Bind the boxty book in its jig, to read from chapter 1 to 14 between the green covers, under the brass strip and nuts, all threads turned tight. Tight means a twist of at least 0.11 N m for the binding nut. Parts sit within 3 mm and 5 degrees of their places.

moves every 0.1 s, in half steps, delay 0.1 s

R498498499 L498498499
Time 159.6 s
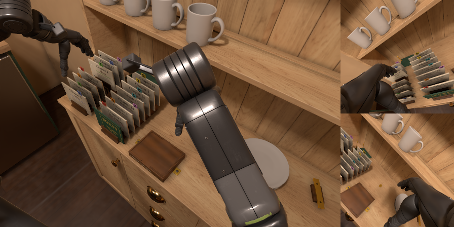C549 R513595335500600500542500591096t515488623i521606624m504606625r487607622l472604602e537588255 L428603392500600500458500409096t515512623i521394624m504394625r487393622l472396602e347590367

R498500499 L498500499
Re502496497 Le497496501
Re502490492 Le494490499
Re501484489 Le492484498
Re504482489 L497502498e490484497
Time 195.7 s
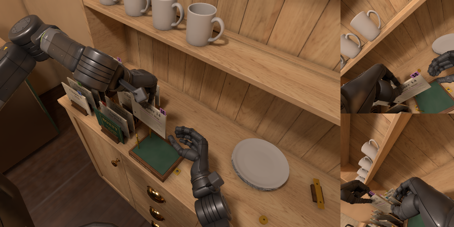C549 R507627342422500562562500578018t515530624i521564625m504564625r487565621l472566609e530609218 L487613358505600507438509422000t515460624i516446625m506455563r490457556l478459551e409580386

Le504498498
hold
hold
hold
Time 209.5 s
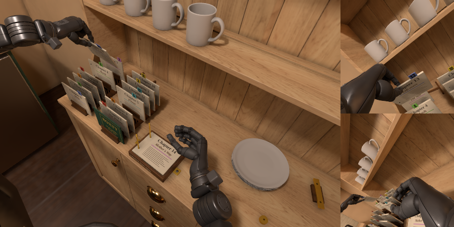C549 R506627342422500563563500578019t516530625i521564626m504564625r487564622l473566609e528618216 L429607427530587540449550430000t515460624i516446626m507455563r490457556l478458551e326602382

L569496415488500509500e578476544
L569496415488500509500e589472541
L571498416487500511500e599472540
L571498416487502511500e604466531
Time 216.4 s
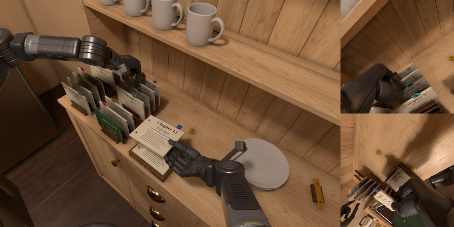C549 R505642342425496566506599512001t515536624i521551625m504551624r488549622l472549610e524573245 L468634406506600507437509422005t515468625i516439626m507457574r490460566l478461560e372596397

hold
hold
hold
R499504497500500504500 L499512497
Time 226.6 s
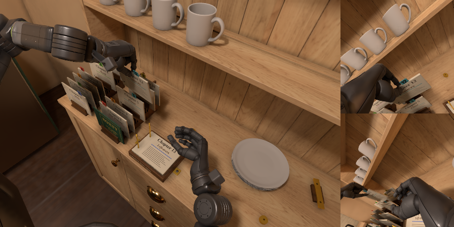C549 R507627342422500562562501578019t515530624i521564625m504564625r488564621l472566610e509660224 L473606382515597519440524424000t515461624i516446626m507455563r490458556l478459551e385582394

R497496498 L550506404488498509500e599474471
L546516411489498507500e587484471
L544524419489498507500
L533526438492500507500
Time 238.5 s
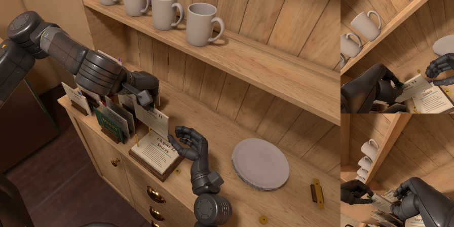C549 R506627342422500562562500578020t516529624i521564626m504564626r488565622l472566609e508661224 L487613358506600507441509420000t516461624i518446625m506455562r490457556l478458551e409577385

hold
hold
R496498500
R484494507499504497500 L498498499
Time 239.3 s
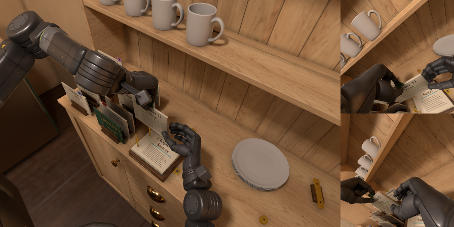C549 R501626346425503566566499575019t515530624i521564626m504564626r488564622l472566609e510659225 L486613358506600507441509420000t516461624i518446625m506455562r490457556l478458551e408577385

R491498504i500493500m500494500r500495500 L498500499
R497502501t500505500i500492499m500494499r500495500l500495500 L498502499
Rt500505500i500493499m500494499r500495500l500496500 L498502499
R498502499t500505500i500494500m500494500r500495500l500496500 L497502501
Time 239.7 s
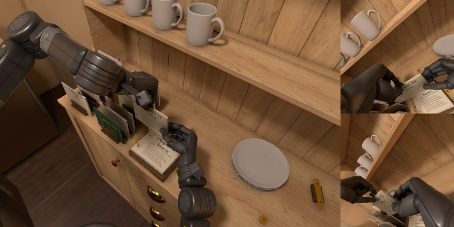C549 R500627347426503567567500575004t515536625i521554626m504556625r488558622l472560609e509660226 L486614358506600507441509420000t516461624i518446625m506455562r490457556l478458551e408577385

Rt500500499i500499500m500495500r500494500l500495500
R498502499t501504499i500497499m500500499r500493500l500493500 L497502498
R496502500t501510496i500494497m500500498l501493500 L498502499t503490497i501510497
R496502500t502518494i500495497m500499498 L498502499t501497499i500503499
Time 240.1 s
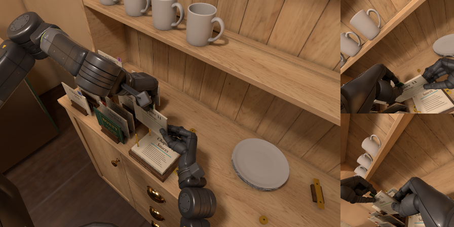C549 R500628346426503567567499574002t515535625i521551626m504553625r487551622l472553609e509660225 L486615358506600507441509420000t516461624i518446626m506455562r490457556l478458551e408578386

R497500501t502519493i500496497m500498499r500497499 Lt500501500i500499500
R498500499t502518494 L497502498t500502500
R498502499t501516495i499493497 L498498499t500502500i500499500
R498500499495500504500t500513495i499490495r501497499 L497482501t500502500i500498500
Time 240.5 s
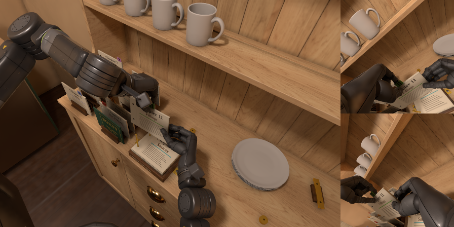C549 R500628346425503567567500575000t516539624i521555626m504553624r487550622l473550609e509660226 L486615358506600507441509420000t516463624i518444626m506455562r490457556l478458551e409578386

R499500497490500510500 L491464504t500504500i500496499
R500500496484500516500 L470464524t501502500
R500502496479500520500 L452476549
R501502498475500525500 L451498574t500501500i499498500m500501503r500501502l500501502
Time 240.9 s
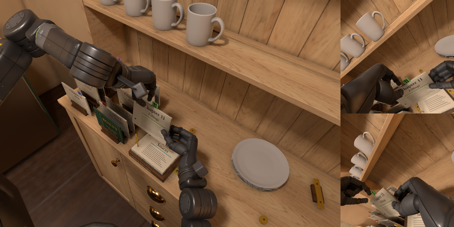C549 R501629346425502566566515574000t516538624i521554625m504553624r487550622l473550609e511658225 L482609363506600507441509420003t517466624i518440625m506455562r490457556l478458551e402577388

R501506498471500527500 L469520588500502500500t499501500m500501506r500503504l500501503e430524530
R505512496464500535500 L487534596i498499500m500500507r500502506l501503504e445532524
R508512493457500543500 L500538594502502501500t499501500m500500507r500501503l501502505e459538520
R508514491454500545500 L506540591t499501500m500500505r500500502l500500503e465536517
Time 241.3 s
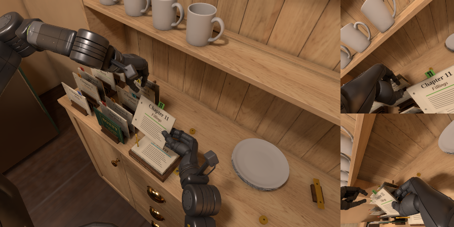C549 R501631345425501566560543568000t516538624i521554625m504553624r488549622l473550609e513655225 L478614380506600507440509420004t516466624i516439625m506456569r490460561l478461554e392581392

R508518491454498545500 L505540593500502500500m500501504r500500502l500500503
R505522491453498547500 L504540594500504500500m500500502
R505522491453500547500 L505540593m500500502r500500502
R506522494455500543500 L505536585r500500502l501500502
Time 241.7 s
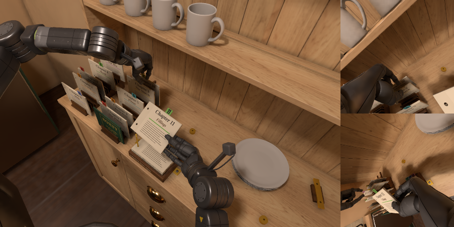C549 R503636344425497566535583543000t516538624i521554625m504553624r488549622l473550609e518648229 L480624402505600507438508422004t515467624i516439625m506457573r490460563l478461558e385590396

R507524492457498543500 L503532575501502498500r500500502
R505520491463498537500 L501522558r500500502
R502516492470500529500 L502514538
R500510496479500520500t499513496i499491497m500498499 L500506516
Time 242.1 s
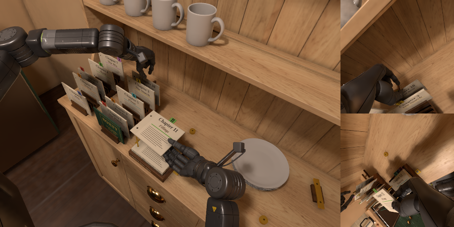C549 R505641342426495567511598519001t516538624i521554625m504553624r488549622l473550609e520646233 L481630415506600507438509422004t515467624i516439625m506457574r490460566l479461560e383594397

R500508496488500514500
R501502498493500508500 L499496497502500501500
R499498497 L499496497
hold
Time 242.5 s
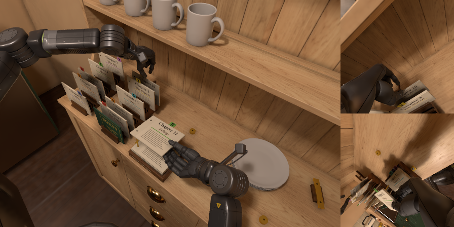C549 R505642342426494567504599512001t515537624i521554626m504552624r488549622l473550609e520645234 L481630416505600507437509423004t515467624i516439625m506457574r490460566l479461560e384595397

hold
hold
hold
R501498498 L500498496
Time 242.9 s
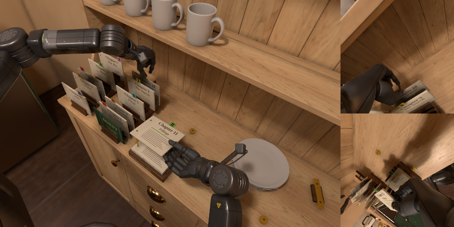C549 R505642342426495567504599512001t515537624i521554626m504552624r488549622l473550609e520645234 L481630416505600507437509422004t515467624i516439625m506457574r490460566l479461560e384595397

hold
hold
R499498497 L499496497
hold
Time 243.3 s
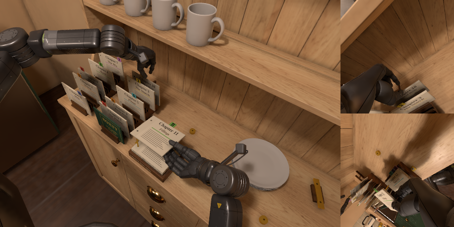C549 R505642342426495567504599512001t515537624i521554626m504552624r488549622l473550609e520645234 L481630415505600507437509422004t515467624i516439625m506457574r490460566l479461560e384595397

Rt498514495r500497498
R498500499502498501500 L498506499
R498504499506496501500 L498522499
R500508500508494502500 L497534498e495508502
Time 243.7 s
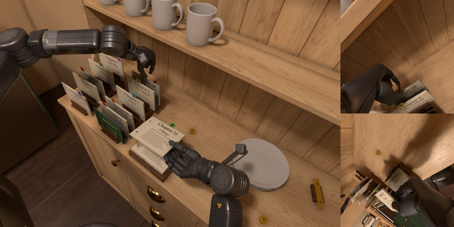C549 R505642342425493566503599514001t515537624i521554626m504552624r487549621l473550609e520646234 L481632415505600507437509422004t515467624i516439625m506457574r490460566l479461560e384596397

R499510502509492505500 L497536498499500497500
R497510501507492504500 L498526499
R498512499 L498512499
R498512499 Lt500496500i500503500
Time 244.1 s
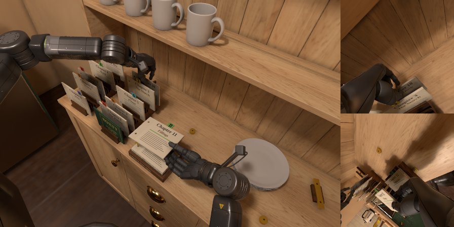C549 R505645342423489562501598518001t515537624i521554626m504552624r487549621l473550609e518648235 L481638415506600507438509422004t515467624i516439625m506457574r490460566l479461560e383597397

R498514499
R498514499
R498516499 Lt500497500i500503500
R498512499 Lt499497500i500503500
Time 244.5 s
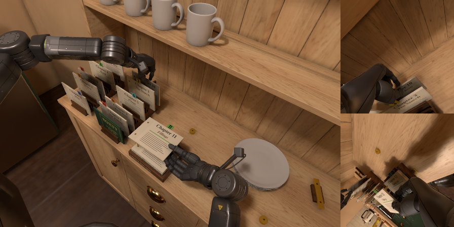C549 R505648342423489562501598518001t515538624i521554626m504552624r487549621l473550609e518650235 L481638415506600507438509422000t515463624i516442625m506457574r490460566l479461560e383597397

Lt499497500
L499498497t500496500i501504500
Lt500498499i500502499
Lt501493497i501507497m500500498r500500498l500500498
R499494497 Lt502488495i502512495m500500497r500500497
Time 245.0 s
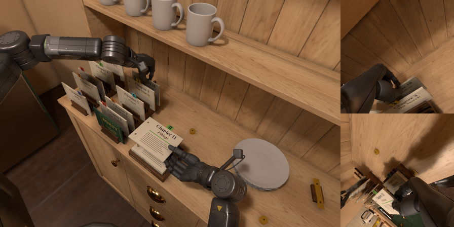C549 R505649342423489562501598518000t515538624i521554626m504552624r487549621l473550609e517650235 L481638415506600507438509422000t515461624i516444625m506457574r490460565l479461559e383597397

R499484497 Lt502487495i502512495l501500497
R499476497 Lm500500497r500500497
R498474499 Lm500500497r500500497l501499497
R498480499 Lt501489496m500500497
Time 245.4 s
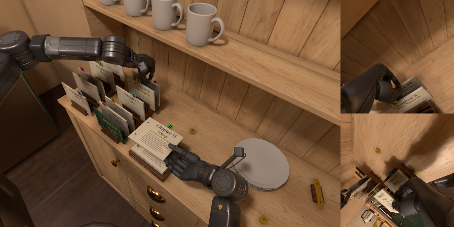C549 R505646342423489562501598518001t515538624i521554626m504552624r487549621l473550609e518649235 L481638415506600507438509422000t515460623i516445624m506456571r490460562l479461557e383597397

Li502511496m500500497r500500497l500500498
Lm500500497l500500498
Rt497514495i499490496m501497499r501498499 Lm500500497r500499497l500500498
hold
R499496497500502500500 Lm500500497r500499498l500499498
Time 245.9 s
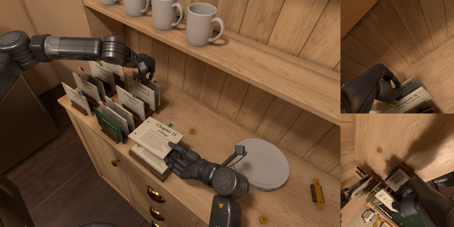C549 R505645343423489562501598518001t515537624i520554626m504552624r487549621l473550609e519648235 L481638415506600507438509422000t515460623i516445625m506456566r490459558l479460553e383597397

R500496496500506500500
R500500496
R499508497 Lm500499498r500499499l500499499
R498512499
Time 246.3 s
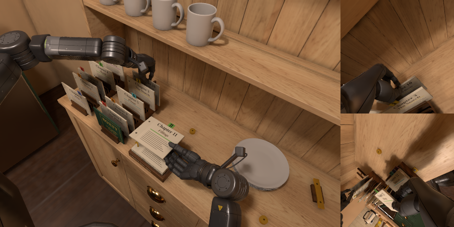C549 R505645342424489564501598518001t514537624i520554625m505552624r487549621l473550609e518648234 L481638415506600507438509422000t515460623i516445625m506456564r490459557l478459552e383597397

R499508502r500499500
R500502500 Lr499499499
R498500499
R496500495
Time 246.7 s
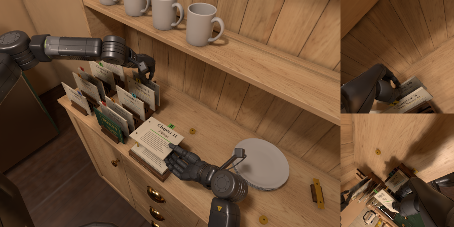C549 R505647343424489564501598518001t514537624i520554625m505552624r487550622l473550609e518649234 L481638415506600507438509422000t515460623i516445625m506455562r490458556l478458551e383597397

R496500495
Rt498514495r501497499
R500500500
hold
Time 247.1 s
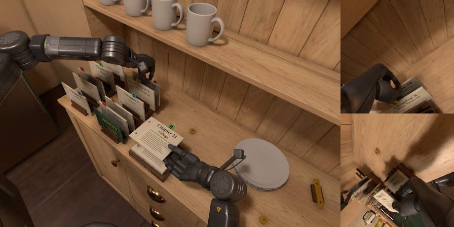C549 R505647342424489564501598518000t514537624i520554625m505552624r487549622l473550609e518649234 L481638415506600507438509422000t515460623i516445625m506455562r490457556l478458551e383597397

R499500502
hold
R498500499
R498500496
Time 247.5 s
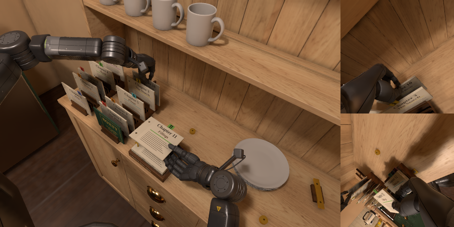C549 R505648343424489564501598518000t514537624i520554625m505552624r488549622l473550609e518649234 L481638415506600507438509422000t515460623i516445625m506455562r490457556l478458551e383597397

R496500495
R498502496
R499506497
R501506498
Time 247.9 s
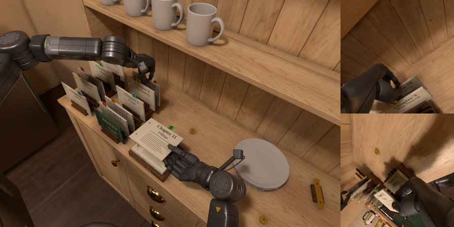C549 R505648342424489564501598518001t514537624i520554625m505552624r488549622l473550609e517650233 L481638415506600507438509422000t515460623i516445625m506455562r490457556l478458551e383597397

R501502498t499513495i500491497m500497498r500498499
hold
hold
R498508499497500498500 L498478499
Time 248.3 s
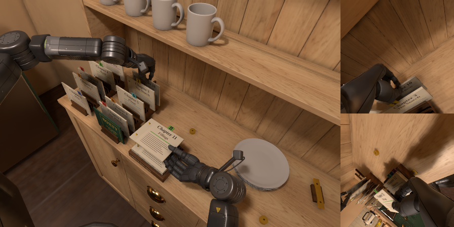C549 R505649342424489564501598518001t514537624i520553626m505552624r487549622l473550609e517650234 L481638415506600507438509422000t515460623i516445625m506455562r490457556l478458551e383597397

R498520499494500494500 L498458496
R497528501492500491500 L493444489507500495500
R497532501489500487500 L486446480516500488500
R497530501489498487500 L478448474524500482500
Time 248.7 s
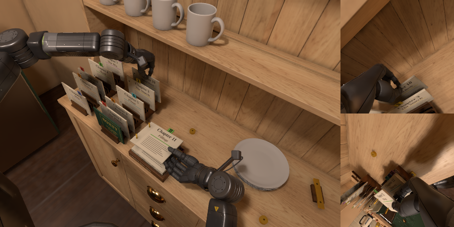C549 R505654343424496565506599513001t514537624i520553626m505552624r487549622l473550609e518649234 L480630414509599510438513423000t515460623i517445625m506455562r490457556l478458551e380595397

R497524501493498489500t499511496i500494497m500498499r500499499 L474454469526500478500
R498514499t500504499i500498499m500499500r500499500 L474456469529500477500t503489496r500499500
R500504496t500499500i500501500m500501500r500501500 L477456468529500477500e466496499
Rt500499500i500501500m500501500r500501500l500502500 L477446468528500479500e471490498
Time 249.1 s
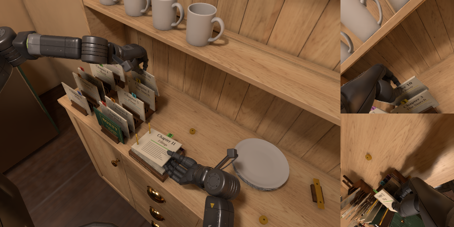C549 R504659343423503564512599509002t515536625i521554625m505552624r487549622l473550609e518649235 L476621409524593529442538428000t515460623i517445625m506455562r490457556l478458551e372594397

R506498494t500498500i500502500m500502500r500502500l500503500 L480432466524500482500e480488498
R511502488t500498500i500502500m500503500r500503500l500504500 L496426454512500491500e508476498
R519504483 L512428438497498501500e540456495
R524498477502500497500t500494500i500508500m500507501r501508499l500510500 L527448419484498512500e573448489
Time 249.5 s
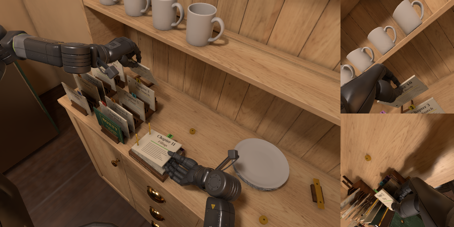C549 R506660342423504564512599509007t515534625i521557626m505555624r487552622l473554609e518649233 L473607402533585540447552433000t516460624i517445625m506455562r490457556l478458551e374589396

R527488476508500493500t500496500i500508500m500507501r500513500 L535466405479496516500e588446483
R517478482517500487500i500507499m500507501r500511500 L538484397477496519500
R504470493528500479500i500502500l500506500 L536490401477496519500
R495462502536498472500 L535504402477496519500
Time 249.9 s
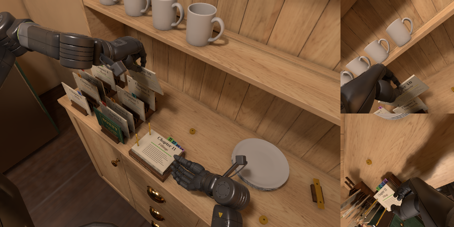C549 R511657338424503564519597517019t515530625i521565625m504563625r487564622l473563609e518649228 L481602382522593528444536426000t516460624i517445625m506455562r490457556l478458551e393580392

R493456505541498468500 L534516404477496517500
R492450507546498464500 L532534410479496516500e575480464
R492450507549498461500 L529548424480496514500e558480466
R490448506551498462500 L521544443485498510500e544490475
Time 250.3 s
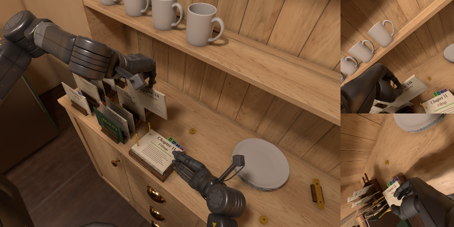C549 R510650339423502564537583541019t515530625i521564626m504564625r487565622l473566609e517650224 L486606365511598515443519420000t516460624i517445625m506455562r490457556l478458551e406577386

R490448506551500462500e476528489 L511534460490498506500
R489446507551500462500 L504518481
R489450507549498461500 L498506495499500502500
R491450508548498463500
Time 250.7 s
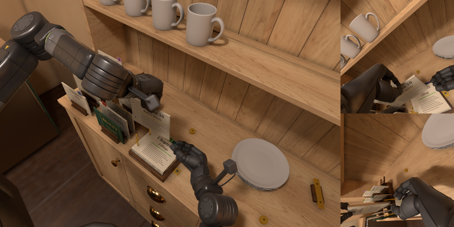C549 R508638340423500564557546568019t515530625i521564626m504564625r487565622l473566609e511657222 L490614355505600508443509418000t516460624i517445625m506455562r490457556l478458551e413576382

R492456507544498467500
R494466503533500475500
R494474503524500482500
R494480503520500486500 Lt501489496
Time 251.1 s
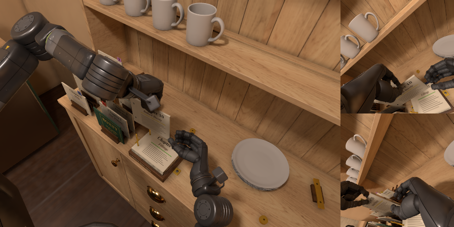C549 R507630342422500563563512577019t515530625i521564626m504564625r487565622l473566609e508661224 L490613355505600508443509418000t516460624i517445625m506455562r490457556l478458551e413576382

R495484502516500488500
R497490501508500493500
hold
hold
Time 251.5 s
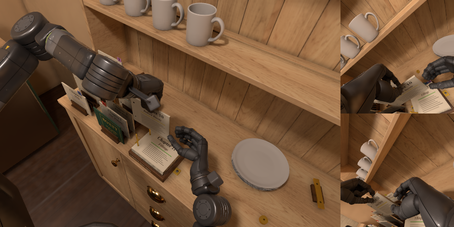C549 R507627342422500563563500578019t515530625i521564626m504564625r487565622l473566609e506663226 L490613355505600508443509418000t516460623i517445625m506455562r490457556l478458551e413576382

hold
hold
hold
R495498502 L496498502
hold
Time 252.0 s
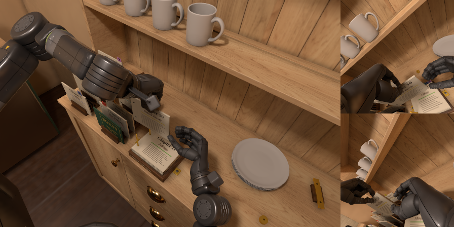C549 R507627342422499563563501578019t515530625i521564626m504564625r487565622l473566609e506663226 L490613355505600508443509418000t516460623i517445625m506455562r490457556l478458551e413576382

hold
hold
R488494509498496499500
R477492519495494497500
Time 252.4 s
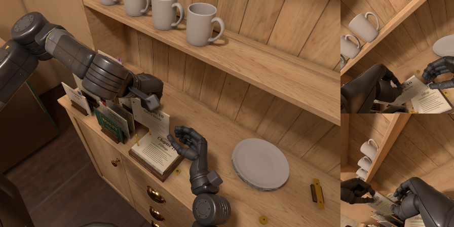C549 R506627342422500563563501578019t515530625i521564626m504564625r487565622l473566609e507663227 L490613356505600508443509418000t516460623i517445625m506455562r490457556l478458551e413576383

R472490525493494496500
R473492524495494497500t500505500i500496500m500498500r500497500l500498500
R480496514497496498500t500507500i500494500m500496500r500495500l500496500 L497500498
Ri500494500r500495500l500496500 L497500498
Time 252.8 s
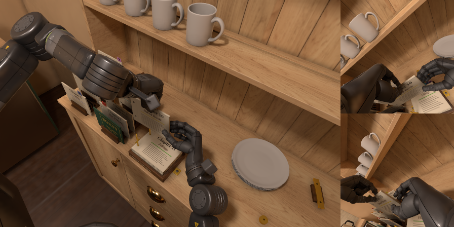C549 R501626347419503559559503581016t515532625i521563626m504563625r487563622l473566609e509661231 L490613356505600508443509418000t516460623i517445625m506455562r490457556l478458551e413576383

R498500499t500506499i500493499m500495500r500495500l500496500 L498502499
R499502497t500505499i500494499m500495500r500495500l500496500 L498502499
Rt500505500i500494500r500495500l500496500
R498502499t500499500i501500500m499495500r500494500l500496500 L496500500
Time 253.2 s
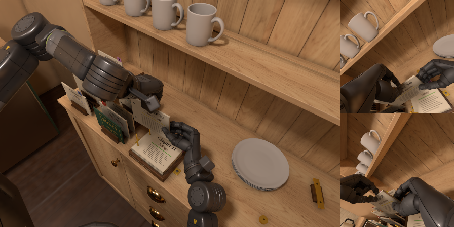C549 R501627347419504559559503581003t515538624i521556625m505557625r487557622l473560609e509661231 L490614356505600508443509418000t516460623i517445625m506455562r490457556l478458551e413577383

Ri500501500m499495500r500495500l500496500 L496502500
R497502501m500495500r500499500l500496500 L497502501t501492497i501509497
R496502500t501509498i500495499m500501499r500499499l500494500 L498502499t500497499i500503499
R497502498t501516496i500492498m501501499r501498499 Lt500501500i500499500
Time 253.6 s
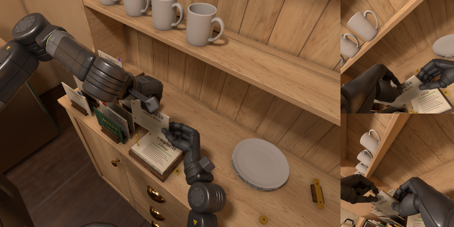C549 R501628347419504559559503581004t515535625i521556626m504553626r487553622l472555609e508661231 L490615356505600508443509418000t515460624i516445625m506455562r490457556l478458551e413577383

R498500499t501519494i499490497m500499498 L498502499t500501500i500499500
R498500499t501516494 L497498501t500502500i500498500
R498500499495500504500t501515495i499490496m500496498l500499500 L496480500t500502500i500498500
R498500499490500510500t501514495 L489462503t500502500
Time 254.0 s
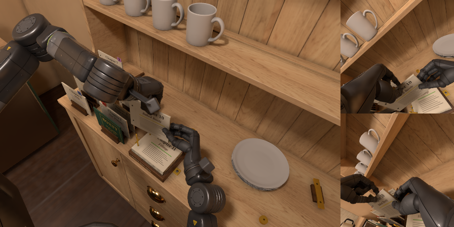C549 R501629347419504559559503581000t515540624i521555626m504555625r488553622l472551609e508661230 L490615356505600508443509418000t515462624i516443625m506455562r490457556l478458551e413577383

R499500497485500514500i500489496 L464464523t500503500m500500502r500501501l500501501
R498502495478502518500 L435482546t500503500i499498500r500501502
R500504496474502522500 L422516561498502499500t500503500m500501507r500502506l501502505e410522545
R499506497471502527500 L425542563498504499500i499498500m500501504r500501504l501501504e406534544
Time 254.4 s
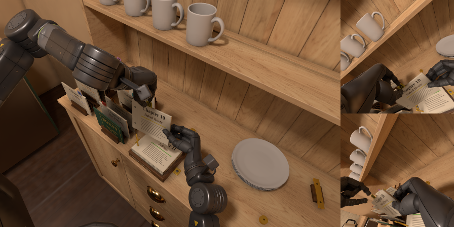C549 R501629346419502559558520579000t515539625i522555626m504554625r488552622l472551609e511658229 L481610362505600508443509418003t515466624i516441625m507455564r490458557l478459552e401577389

R503510495462502534500 L432560563500504500500m500501507r500503504l501502504
R504512493458502538500 L437566559500504500500m500500505r500501505l501501503
R506514490453502542500 L438572557500504500500t500501501m500500505
R503518490453502542500m500498500 L441568556500504500500
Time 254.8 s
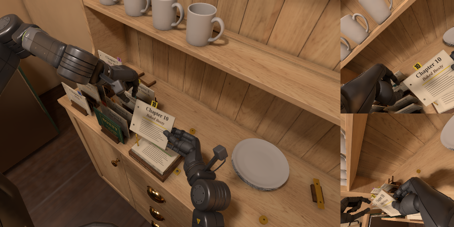C549 R502632346420498560550554568000t515539625i522555626m504554625r488552622l472551609e516652229 L467623375506600507440509420004t515467624i515439625m507456572r490460564l479461557e382588396

R504520489453502542500 L443566553500504500500r500500502l500500502
R504524489452502544500 L446560550500504500500m500500501r500500501
R503524490453502542500 L459546536500504500500e432526498
R503522490457502540500 L473528524e456510496
